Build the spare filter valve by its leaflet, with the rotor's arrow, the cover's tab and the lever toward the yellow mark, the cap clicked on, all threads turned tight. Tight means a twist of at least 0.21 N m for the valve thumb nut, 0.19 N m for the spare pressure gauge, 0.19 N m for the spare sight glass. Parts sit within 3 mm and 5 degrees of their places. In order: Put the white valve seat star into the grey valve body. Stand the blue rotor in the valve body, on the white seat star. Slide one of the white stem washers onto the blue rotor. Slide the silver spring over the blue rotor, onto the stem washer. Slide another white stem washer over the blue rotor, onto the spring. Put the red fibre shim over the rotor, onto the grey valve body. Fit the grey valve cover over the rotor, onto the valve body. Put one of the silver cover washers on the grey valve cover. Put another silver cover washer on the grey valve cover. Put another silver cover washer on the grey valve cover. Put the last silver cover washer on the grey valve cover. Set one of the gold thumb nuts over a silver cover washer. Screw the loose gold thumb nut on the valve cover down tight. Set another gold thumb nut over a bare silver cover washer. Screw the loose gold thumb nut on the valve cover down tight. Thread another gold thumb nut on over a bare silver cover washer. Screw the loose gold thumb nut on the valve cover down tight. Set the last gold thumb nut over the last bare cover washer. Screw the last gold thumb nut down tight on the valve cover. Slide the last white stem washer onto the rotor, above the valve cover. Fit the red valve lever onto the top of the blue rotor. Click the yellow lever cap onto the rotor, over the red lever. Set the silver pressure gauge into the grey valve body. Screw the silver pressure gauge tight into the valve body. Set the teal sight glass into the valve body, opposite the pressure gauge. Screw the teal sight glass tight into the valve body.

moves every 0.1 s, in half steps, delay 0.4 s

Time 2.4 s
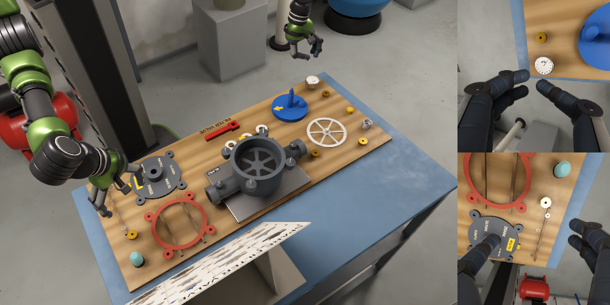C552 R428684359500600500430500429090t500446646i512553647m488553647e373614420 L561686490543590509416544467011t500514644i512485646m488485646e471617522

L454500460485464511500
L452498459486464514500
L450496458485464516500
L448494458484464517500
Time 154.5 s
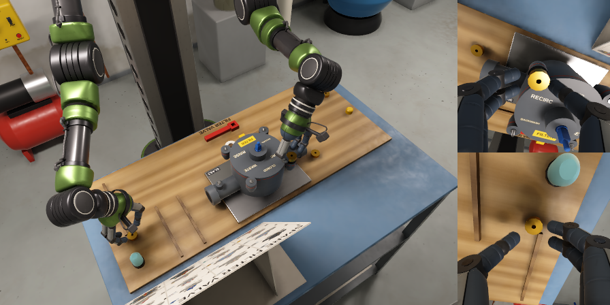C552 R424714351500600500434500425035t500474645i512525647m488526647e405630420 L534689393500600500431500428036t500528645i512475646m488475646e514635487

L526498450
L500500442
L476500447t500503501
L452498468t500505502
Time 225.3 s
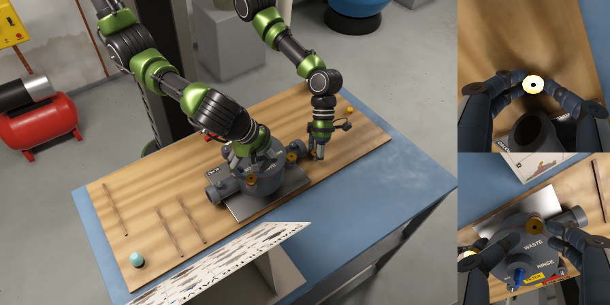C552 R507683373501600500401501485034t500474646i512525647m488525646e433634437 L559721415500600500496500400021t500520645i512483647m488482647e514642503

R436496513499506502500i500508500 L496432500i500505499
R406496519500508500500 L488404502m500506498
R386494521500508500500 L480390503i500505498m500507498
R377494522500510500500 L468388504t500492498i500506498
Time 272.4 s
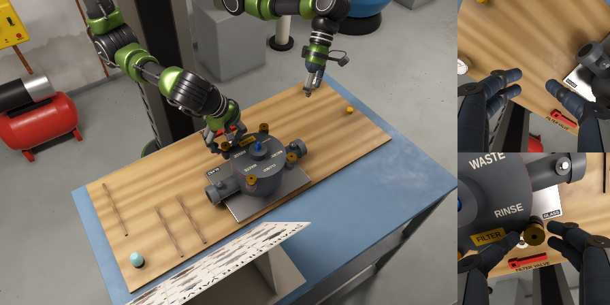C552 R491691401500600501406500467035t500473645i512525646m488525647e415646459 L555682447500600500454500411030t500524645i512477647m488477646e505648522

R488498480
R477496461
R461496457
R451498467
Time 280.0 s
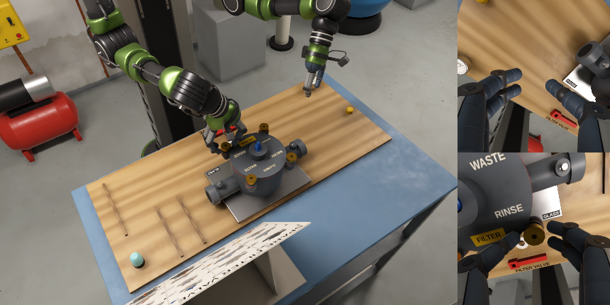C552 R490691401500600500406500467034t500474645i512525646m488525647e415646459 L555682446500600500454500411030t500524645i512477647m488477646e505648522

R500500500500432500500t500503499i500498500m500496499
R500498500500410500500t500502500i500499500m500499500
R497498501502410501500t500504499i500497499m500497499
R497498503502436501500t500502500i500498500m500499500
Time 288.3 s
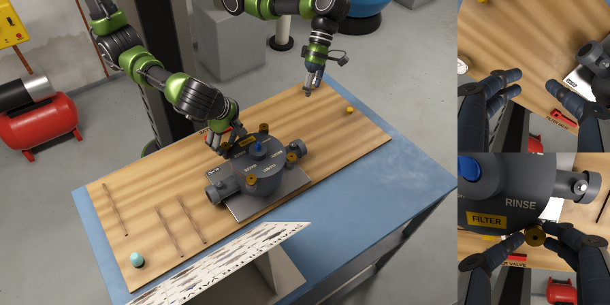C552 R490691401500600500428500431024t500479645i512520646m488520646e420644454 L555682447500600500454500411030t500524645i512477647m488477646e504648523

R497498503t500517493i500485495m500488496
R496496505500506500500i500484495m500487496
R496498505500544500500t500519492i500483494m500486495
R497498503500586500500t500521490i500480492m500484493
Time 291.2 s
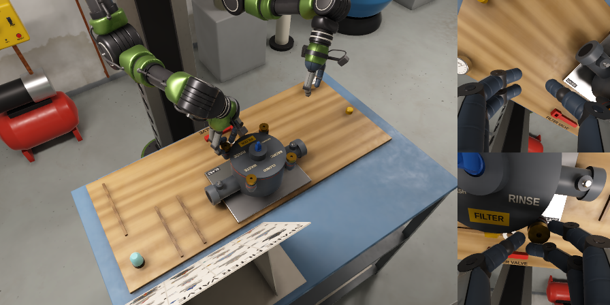C552 R491691403500600501428500431014t500481644i512526648m488497636e420644454 L555682447500600500454500411030t500524645i512477647m488477646e505648522

Rt500502501i500499499m500514511
Rt500504501m500512510
Rt500504498i500496499m500514508
Rt500515493i500488496m500508505
Rt500525487i500480493m500501501
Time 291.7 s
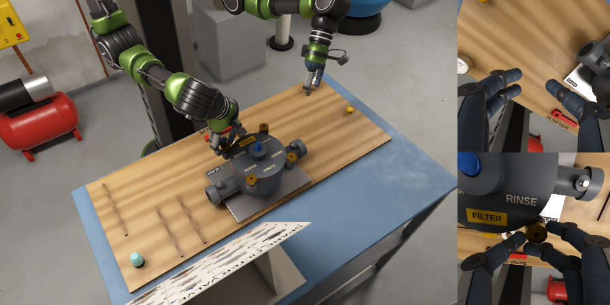C552 R490691402500600501428501431009t500482645i512524647m488492637e420644453 L555682447500600499454500411030t500524645i512477647m488477646e505648522

Rt500528485i500480492m500499500
Rm500498500
Ri500481493
R500498485498504499500m500499500
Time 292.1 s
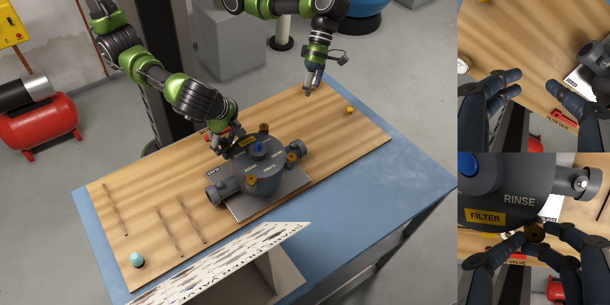C552 R490691402500600501428501431006t500482645i512520645m488490637e420644453 L555682447500600500454500411030t500524645i512477647m488477646e505648522

R499498487498526499500
R499498487496552499500
R499498487496572499500
R500498485496574499500
R498498484496552499500
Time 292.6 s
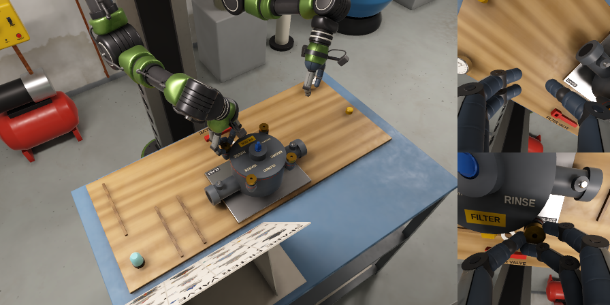C552 R490691402499600501427501432004t500483645i512519645m488490637e420644453 L555682447500600500454500411030t500524645i512477647m488477646e505648522

hold
R498500484498510499500
hold
hold
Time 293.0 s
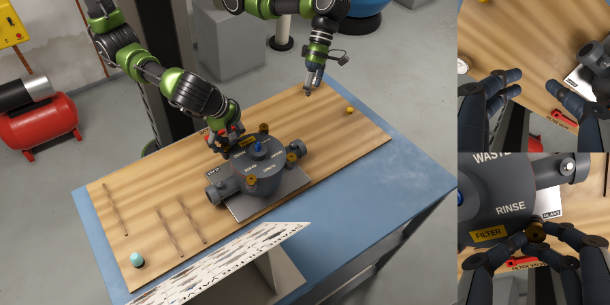C552 R490691402500600501406500466004t500484644i512519645m488490638e417646458 L555682447500600500454500411030t500524645i512477647m488477646e505648522

R498498488t500520491i500485495
R499496493t500507498i500495499m500499500
R498496495t500499500i500501500m500501500
Rt500498500i500502500m500502500
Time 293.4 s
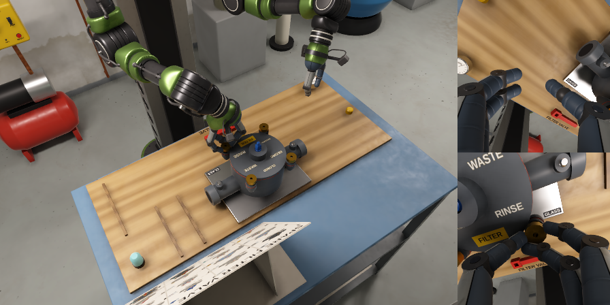C552 R490691402500600501404500471004t500484644i512519645m488491638e416646459 L555682447500600500454500411030t500524645i512477647m488477646e505648522

Rt500497500i500503500m500504501
Rt500497500i500504500m500506501
Rt500492500i500508500m500527507
R499496493t500492500i500506500m500532508
Rt500496500i500502500m500537509
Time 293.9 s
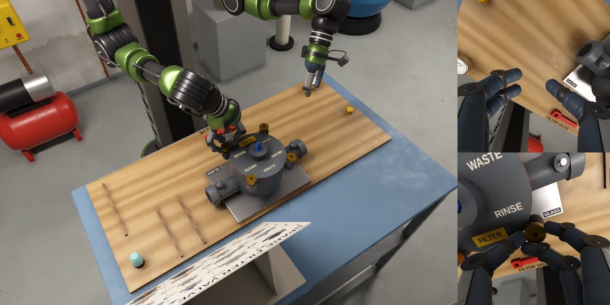C552 R490691402500600501404500472007t500481645i512521646m488490637e415646459 L555682447500600500454500411030t500524645i512477647m488477646e505648522

Ri500497501m500542509
Rm500545507
R494502489498500499500t500501501m500543506
R497502503i500499500m500508502
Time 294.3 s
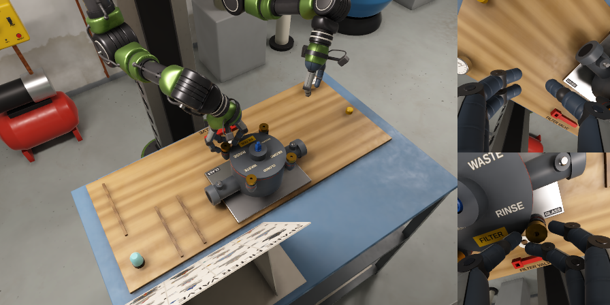C552 R491690403500600501404500472022t500474645i512528646m488498637e415646460 L555682447500600500454500411030t500524645i512477647m488477646e505648522

R498498516m500486501
R497498518m500480500
R499498514
R498498506
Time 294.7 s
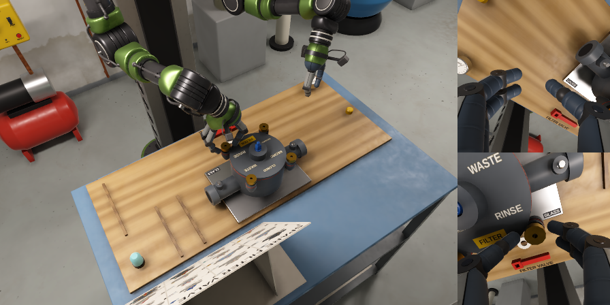C552 R490690401500600500404500473043t500474645i512525647m488542646e415646459 L555682447500600500454500411030t500524645i512477647m488477646e505648522

hold
R499500491
R500500485500496500500m500499500
R501498487500472500500
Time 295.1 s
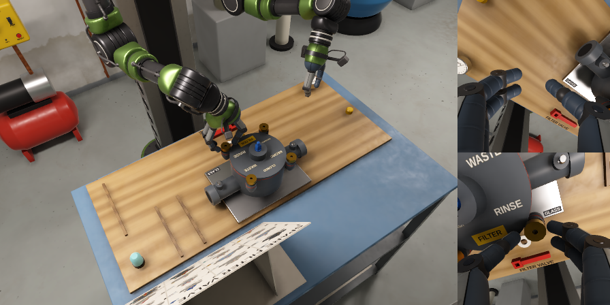C552 R490690403500600500404500473035t500474646i512525647m488528647e414647461 L555682447500600500454500411030t500524645i512477647m488477646e504648523

R500498496500446500500
R499498502500428500500
R497498503500428500500
R497498501501450498500
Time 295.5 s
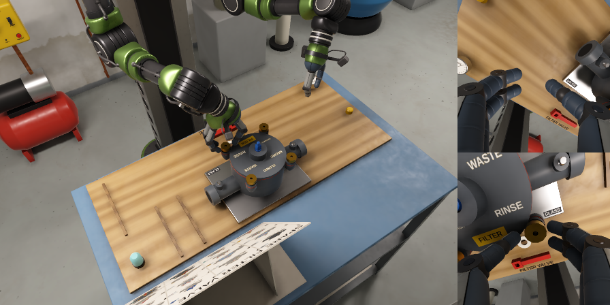C552 R490691402500600500404500472034t500474646i512525647m488526647e415646460 L555682447500600500454500411030t500524645i512477647m488477646e505648523

hold
hold
hold
hold
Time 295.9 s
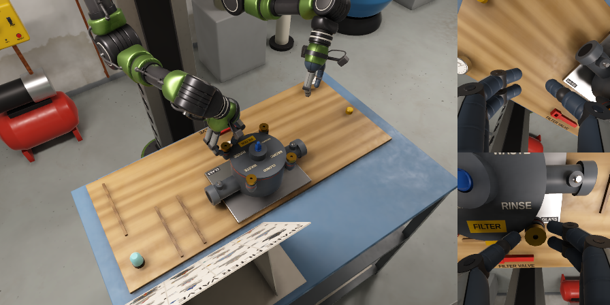C552 R490691401500600500421500438034t500474646i512525647m488525647e419645455 L555682447500600500454500411030t500524645i512477647m488477646e504648523

Rt500503499i500498499m500499500
R498500499t500508498i500494499m500495499
Rt500506500i500495500m500495500
Ri500496500
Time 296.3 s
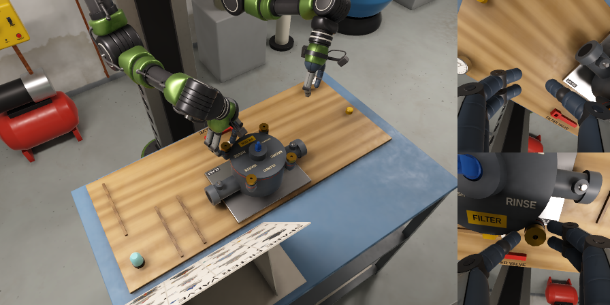C552 R490690401501600500428501430034t500474646i512525647m488525647e420644454 L555682447500600500454500411030t500524645i512477647m488477646e504648523

R497500501t500503501i500496501m500496501
Rt500499500i500495500m500496500
Ri500495500m500495500
Ri500500499m500494500
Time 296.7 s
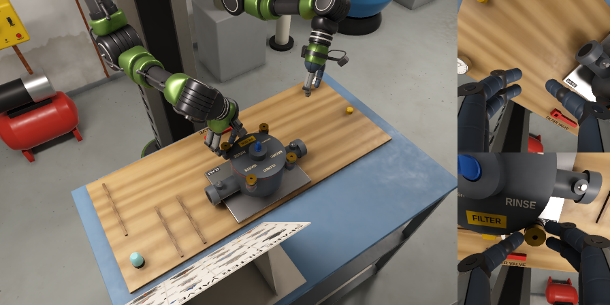C552 R490691401501600500428501430025t500480645i512521646m488522646e420644453 L555682447500600500454500411030t500524645i512477647m488477646e504648523

hold
Rt500508498i500493498m500495498
Rt500516494i500486496m500489495
R499498502500504500500t500518493i500485495m500487494
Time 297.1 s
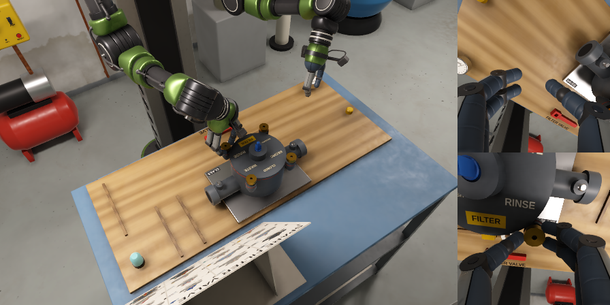C552 R490691401501600500428501431021t500479645i512518647m488517647e420644453 L555682447500600500454500411030t500524645i512477647m488477646e504648523

R499498502499526502500t500519492i500484494m500485494
R499498502500552500500
R499498502500570500500t500521491i500482493m500484493
R499498502500572500500t500523489i500480492m500481492
R500498500498552499500t500526487i500478490m500479490
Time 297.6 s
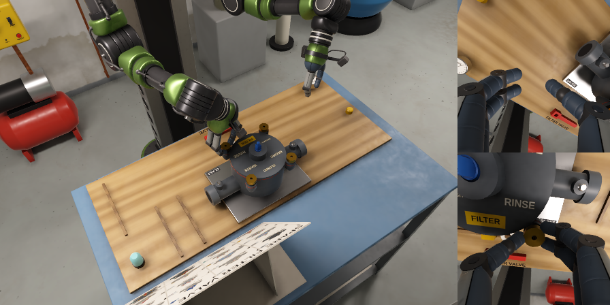C552 R490691401501600500428501431017t500482645i512516646m488515646e420644453 L555682447500600500454500411030t500524645i512477647m488477646e504648523

Ri500477490m500483492
Ri500476489m500487494
Ri500475489
hold
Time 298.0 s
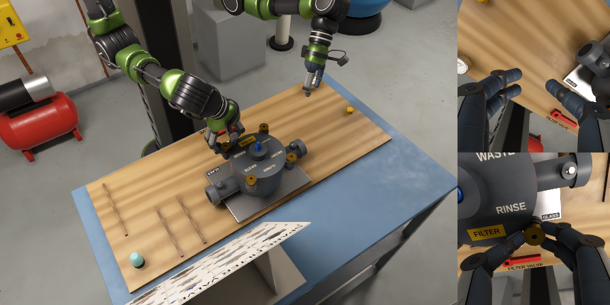C552 R490691402500600501408500461016t500482645i512517647m488513646e416646458 L555682447500600500454500411030t500524645i512477647m488477646e504648523

Rt500519491i500481492m500490495
R500496496t500507498i500493498m500496499
Rt500499500i500501500m500501500
Rt500498500i500502500m500502500
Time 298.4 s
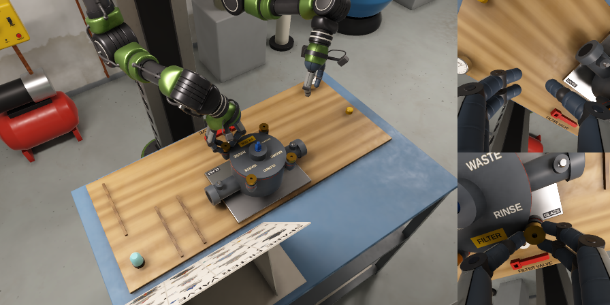C552 R490691402500600500404500471015t500482644i512517647m488511645e415646460 L555682447500600500454500411030t500524645i512477647m488477646e505648522

R500494496t500497500i500503500m500502500
R500480496t500497500i500504500m500503500
R499464497t500493500i500506499m500510500
R499456497t500495500i500504499m500511500
R498460499t500498501i500502500m500509501
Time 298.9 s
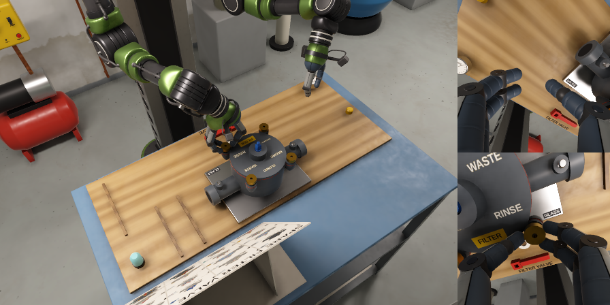C552 R490691402500600500404500472020t500480645i512520647m488514645e415646460 L555682447500600500454500411030t500524645i512477647m488477646e505648522

R497474501t500500501m500504501
hold
Rm500499500
hold
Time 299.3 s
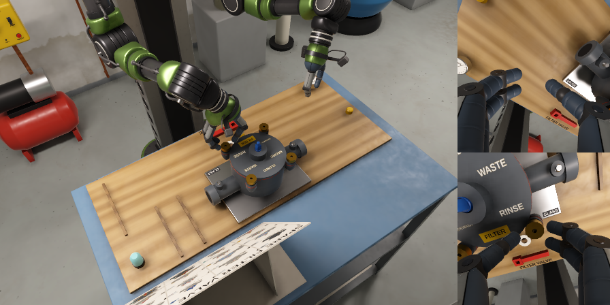C552 R490685401500600500404500472033t500474645i512525646m488523646e416646459 L555682447500600500454500411030t500524645i512477647m488477646e504648522

hold
R501484518500512500500t500492500i500508500m500508500
R504474538500524500500
R506484565500532500500
R507506580500536500500
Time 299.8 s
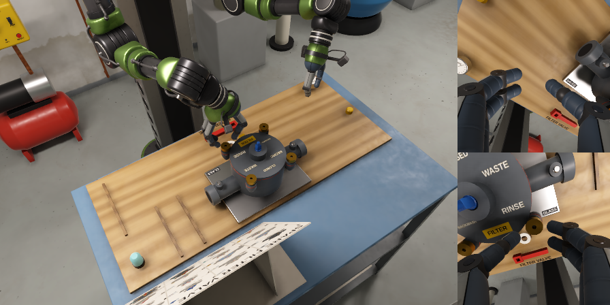C552 R490683401500600500404500472034t500474646i512525647m488525646e416646459 L555682447500600500454500411030t500524645i512477647m488477646e504648523

R508534587501538498500
R510554584501540498500
R507576569501538498500
R504592553500536500500
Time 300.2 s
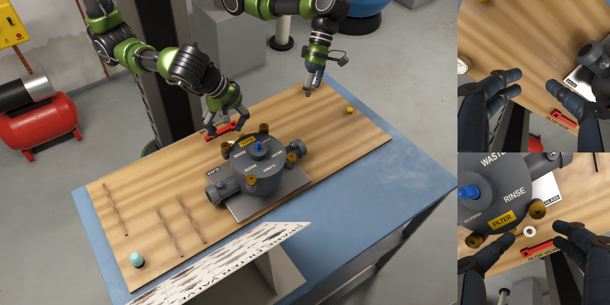C552 R491680409500600500401500486049t500467646i512532647m488533647e414647462 L555682447500600500454500411030t500524645i512477647m488477646e504648523

R502602538500532500500
R501606524500528500500
R499596514501522498500
R497580507499516497500
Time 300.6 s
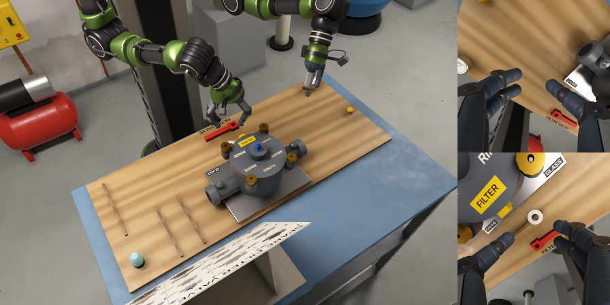C552 R493691423500600500401500511050t500466646i512533647m488533647e406649472 L555682447500600500454500411030t500524645i512477647m488477646e504648523

R499548504499510497500
hold
hold
hold
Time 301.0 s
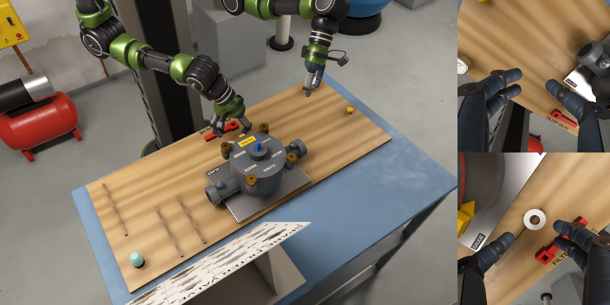C552 R494709427500600501404500527050t500466646i512533647m488533647e402649475 L555682447500600500454500411030t500524645i512477647m488477646e505648522

hold
hold
hold
R498500499
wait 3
R497514501499500502500
R496530500
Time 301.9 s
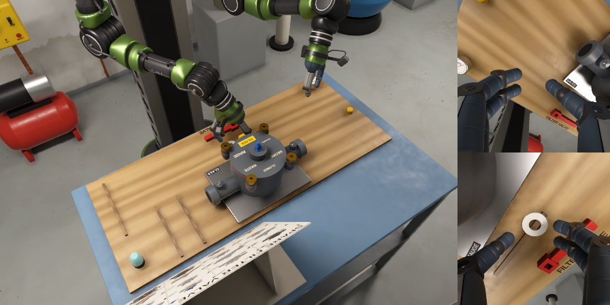C552 R494714427501600500405501530050t500466646i512533647m488533647e402649475 L555682447500600500454500411030t500524645i512477647m488477646e505648523

R496538500
R496534499t500504500i500495500m500496500
R498524499t500505500m500495500
Rt500505500i500494500m500495500
R499504502t500506500i500494500m500495500
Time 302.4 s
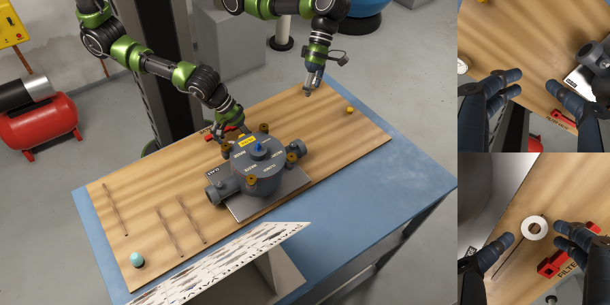C552 R493717427500600500405500530050t500466646i512533647m488533647e402649475 L555682447500600500454500411030t500524645i512477647m488477646e505648523

Rt500506500i500494500m500495500
Rt500506500i500499500m500495500
Rt500506500i500500499m500495500
Rt500502499i500496499m500498499
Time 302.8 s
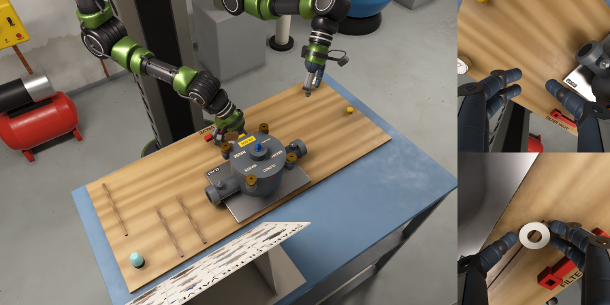C552 R493721426500600500405500530042t500470646i512529647m488529647e403649474 L555682447500600500454500411030t500524645i512477647m488477646e505648523

Rt500505498i500493498m500496498
Rt500507497i500490498m500493498
R497492501t500508497m500492498
R500464500
R500428500t500506498m500491498
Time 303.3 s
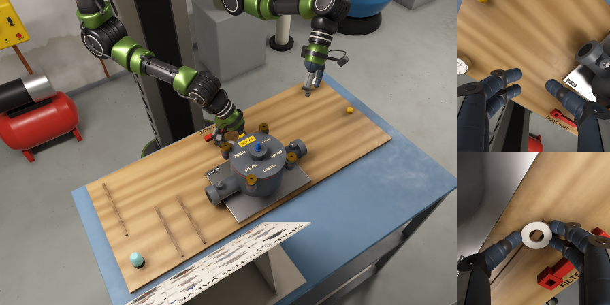C552 R493722426500600500405500530034t500476646i512528647m488526647e403649474 L555682447500600500454500411030t500524645i512477647m488477646e505648522

R499400497t500504499i500496499m500494499
R498386495i500496499m500494499
R497380490t500506499i500495499m500493499
R496378488t500507498m500493498
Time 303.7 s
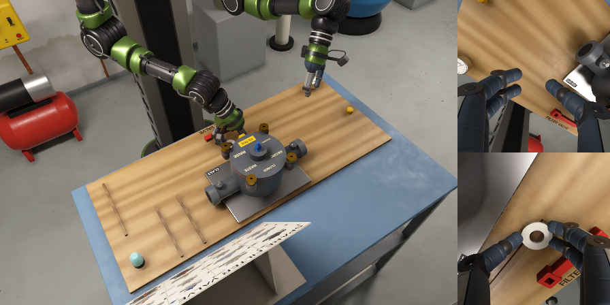C552 R493721426500600500405500530031t500478645i512525647m488526646e403649474 L555682447500600500454500411030t500524645i512477647m488477646e505648522

R495378481t500508498i500494499
R494382472m500493498
R492386460i500495499
R493392448
